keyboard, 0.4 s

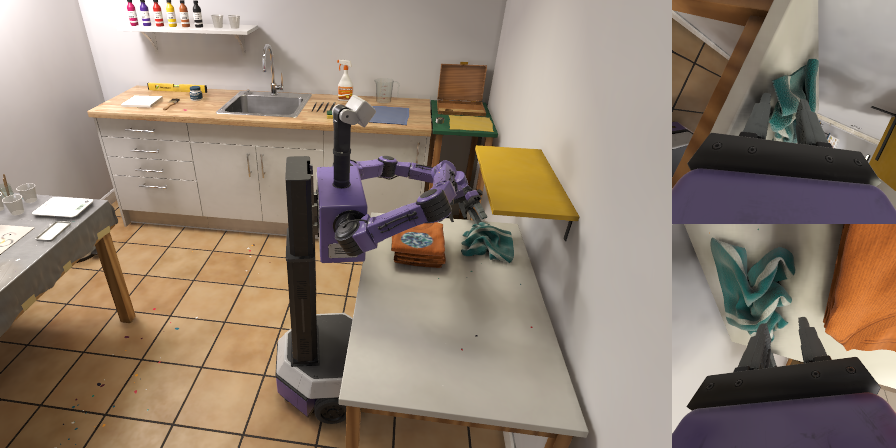R 491 954 1590, 38 92 1, -92 38 -2, 41. L 645 1062 1746, 38 50 -78, 22 -87 -45, 37. Base. Camera 1094, 0 53 85, 100 0 0

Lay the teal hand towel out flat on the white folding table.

L> d8 s11
